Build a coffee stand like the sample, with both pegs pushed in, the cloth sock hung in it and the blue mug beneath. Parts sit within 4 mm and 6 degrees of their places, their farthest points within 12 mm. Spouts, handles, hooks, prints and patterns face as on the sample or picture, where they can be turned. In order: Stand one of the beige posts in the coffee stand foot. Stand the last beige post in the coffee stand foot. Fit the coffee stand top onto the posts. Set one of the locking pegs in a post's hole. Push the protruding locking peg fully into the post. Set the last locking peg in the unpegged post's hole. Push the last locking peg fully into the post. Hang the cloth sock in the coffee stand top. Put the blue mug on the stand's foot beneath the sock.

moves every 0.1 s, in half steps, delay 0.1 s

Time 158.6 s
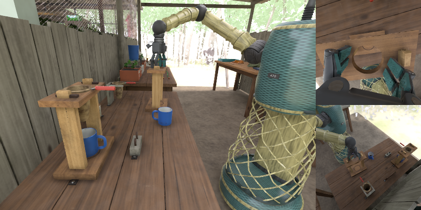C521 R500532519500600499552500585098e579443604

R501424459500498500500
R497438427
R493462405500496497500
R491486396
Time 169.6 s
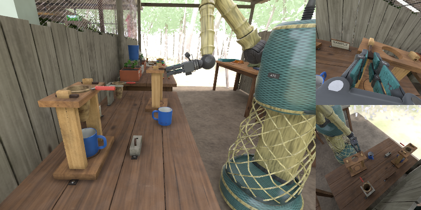C521 R517540497405527513513499599015e579417543

R502500499
hold
hold
R499500498
hold
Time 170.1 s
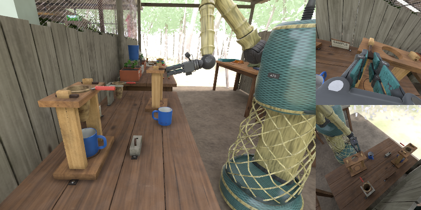C521 R517540497405527513514499599015e579417543

R496500501
R493498500
R493498500
R496500501
R500500500
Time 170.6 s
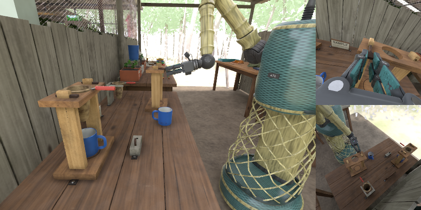C521 R516540497405527513513499599015e579417544

R504500499
hold
hold
hold
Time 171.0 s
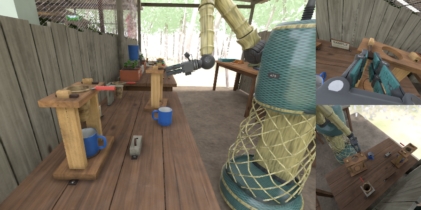C521 R516540497405527513513499599015e579417543

R503498500
R500498500
R496498501
R491498502
R491500502
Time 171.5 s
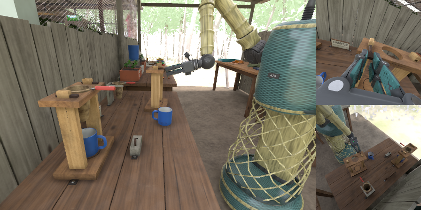C521 R515540498405527513513499599015e579417544

R496500501
R500500500
R503498500
hold
